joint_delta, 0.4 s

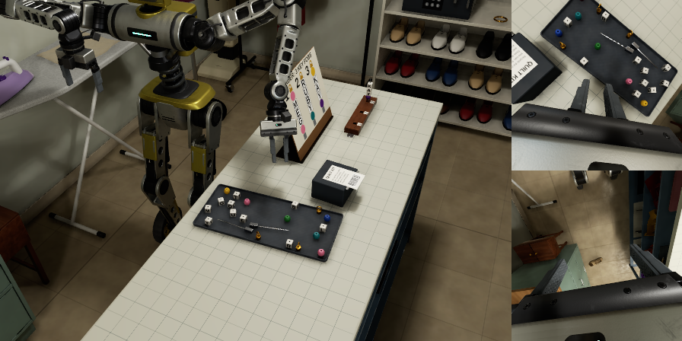R joints 118 29 -95 110 -64 90 -100, 357 -69 332, 0 0 -100, 0 100 0, 110. L joints 30 125 -79 122 -132 17 71, 257 559 143, 46 25 -85, 47 -88 0, 26. Torso joints 473. Base. Camera 1378 1019 1113, -69 -34 -64, -41 91 -4

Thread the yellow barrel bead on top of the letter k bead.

L379443607504490463415500 B500500500
